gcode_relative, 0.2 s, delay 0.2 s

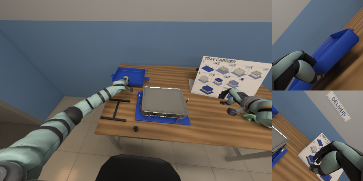R 430 -385 241, 33 -6 -94, 93 -16 34, 13, tips 13 26 104, 18 52 106, 3 52 105. L 681 134 77, 41 -1 -91, -91 3 -41, 0, tips 13 -32 103, 18 -43 104, 3 -43 105. Base. Head 5 42. Camera 132 6 606, 66 7 -75, 9 -100 -1

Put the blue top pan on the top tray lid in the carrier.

T1 G91 G1 X0.0 Y0.0 Z0.0 A0.0 B0.0 C0.0 S13.1
T2 G91 G1 X0.0 Y0.3 Z39.0
